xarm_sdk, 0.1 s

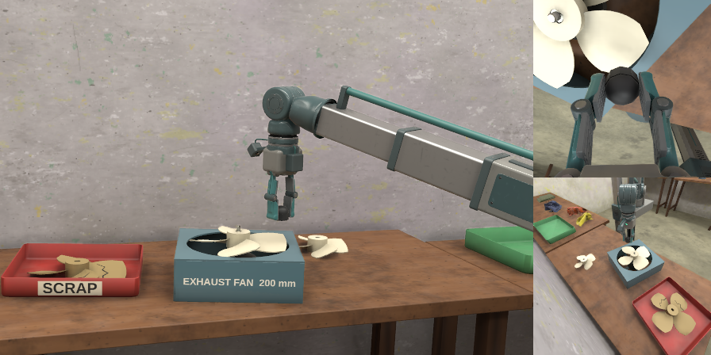R 468 -619 163, -1 0 -100, -93 -36 1, 34. Base. Camera 1110 935 524, -36 -92 -17, -93 36 4
arm.set_servo_cartesian([467.8, -618.5, 162.7, 179.6, 0.2, -68.8])
arm.set_gripper_position(297)
base.move(0.0, 0.0, 0.0)

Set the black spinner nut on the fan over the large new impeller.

arm.set_servo_cartesian([529.2, -643.9, 161.7, 180.3, -0.1, -66.3])
arm.set_gripper_position(0)
base.move(-0.2, 0.0, 0.0)
